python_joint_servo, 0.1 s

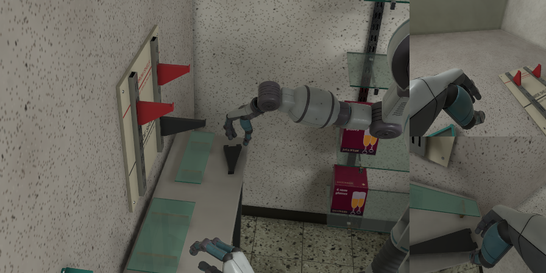R joints 7 33 -1 113 9 -82 44, 566 -439 59, -1 -1 -100, 85 -53 0, 46, tips 22 25 153, 30 92 155, 6 91 154. L joints -2 18 32 110 126 -48 -84, 549 417 302, 85 -47 -24, -21 13 -97, 31, tips 22 -32 153, 30 -83 155, 6 -84 154. Torso joints 563. Base. Camera 383 1303 1256, 15 -81 -56, -98 -18 0
right.servo_j([0.125, 0.583, -0.016, 1.972, 0.155, -1.427, 0.760])
right.gripper.move(0.046)
right.move_thumb(0.022, 0.025, 0.153)
right.move_index(0.030, 0.092, 0.155)
right.move_middle(0.006, 0.091, 0.154)
left.servo_j([-0.041, 0.321, 0.551, 1.926, 2.199, -0.837, -1.471])
left.gripper.move(0.031)
left.move_thumb(0.022, -0.032, 0.153)
left.move_index(0.030, -0.083, 0.155)
left.move_middle(0.006, -0.084, 0.154)
torso.move(0.563)
base.move(0.000, 0.000, 0.000)

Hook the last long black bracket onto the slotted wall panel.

right.servo_j([0.154, 0.616, -0.045, 1.978, 0.263, -1.417, 0.656])
right.gripper.move(0.047)
right.move_thumb(0.021, 0.025, 0.153)
right.move_middle(0.006, 0.092, 0.154)
left.move_index(0.030, -0.083, 0.154)
